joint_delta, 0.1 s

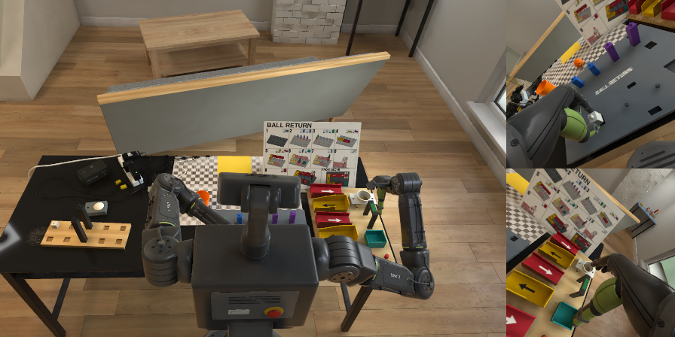R joints 1 56 29 112 61 -91 3, 403 -473 222, -2 0 -100, 100 1 -2, 96, tips 15 -12 123, 21 106 124, 4 106 125, -13 107 122, -28 104 102. L joints 76 11 -118 126 30 -97 125, 312 0 56, 0 1 -100, -100 -1 0, 7, tips 15 -31 124, 16 -60 125, 6 -45 62, -10 -43 56, -22 -42 51. Torso joints 384. Base. Camera -448 56 1247, 70 -6 -71, -4 -100 5

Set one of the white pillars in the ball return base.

Rt500500500i500500500m500500500r500500500l500500500 L498500498499496498503493t501487496i501512496m500500500r500500500l500500500 B500500500
